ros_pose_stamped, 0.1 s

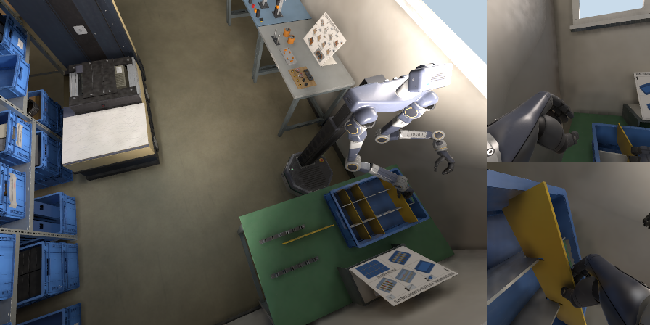R 532 173 951, 58 4 -81, -17 98 -7, 0, tips 16 39 124, 22 56 125, 4 54 125, -12 51 122, -28 51 109. L 468 366 1143, 59 -41 -69, -79 -44 -41, 25, tips 15 -27 124, 21 -67 125, 4 -67 125, -12 -67 122, -28 -70 109. Base. Camera 470 -1108 2326, -34 20 -92, 33 94 8
right_pose: {position: {x: 0.5320, y: 0.1727, z: 0.9510}, orientation: {x: -0.092, y: 0.948, z: -0.008, w: 0.306}}
right_gripper: {position: 0.0004}
right_thumb: {thumb_x: 0.0161, thumb_y: 0.0395, thumb_z: 0.1244}
right_index: {index_x: 0.0215, index_y: 0.0557, index_z: 0.1254}
right_middle: {middle_x: 0.0041, middle_y: 0.0540, middle_z: 0.1248}
right_ring: {ring_x: -0.0124, ring_y: 0.0505, ring_z: 0.1216}
right_little: {little_x: -0.0278, little_y: 0.0514, little_z: 0.1090}
left_pose: {position: {x: 0.4685, y: 0.3656, z: 1.1427}, orientation: {x: -0.754, y: 0.527, z: -0.391, w: 0.001}}
left_gripper: {position: 0.0247}
left_thumb: {thumb_x: 0.0151, thumb_y: -0.0271, thumb_z: 0.1241}
left_index: {index_x: 0.0210, index_y: -0.0668, index_z: 0.1255}
left_middle: {middle_x: 0.0041, middle_y: -0.0669, middle_z: 0.1254}
left_ring: {ring_x: -0.0125, ring_y: -0.0674, ring_z: 0.1217}
left_little: {little_x: -0.0277, little_y: -0.0697, little_z: 0.1093}
base: {forward: 0.0000, left: 0.0000, turn_left: 0.000}

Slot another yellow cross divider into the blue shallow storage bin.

right_pose: {position: {x: 0.5312, y: 0.1729, z: 0.9463}, orientation: {x: -0.091, y: 0.945, z: -0.007, w: 0.313}}
right_gripper: {position: 0.0000}
right_thumb: {thumb_x: 0.0175, thumb_y: 0.0535, thumb_z: 0.1194}
right_index: {index_x: 0.0206, index_y: 0.0463, index_z: 0.1217}
right_middle: {middle_x: 0.0042, middle_y: 0.0527, middle_z: 0.1241}
right_ring: {ring_x: -0.0121, ring_y: 0.0487, ring_z: 0.1208}
right_little: {little_x: -0.0277, little_y: 0.0514, little_z: 0.1091}
left_pose: {position: {x: 0.4685, y: 0.3654, z: 1.1428}, orientation: {x: -0.754, y: 0.527, z: -0.391, w: 0.002}}
base: {forward: 0.0001, left: -0.0002, turn_left: 0.000}
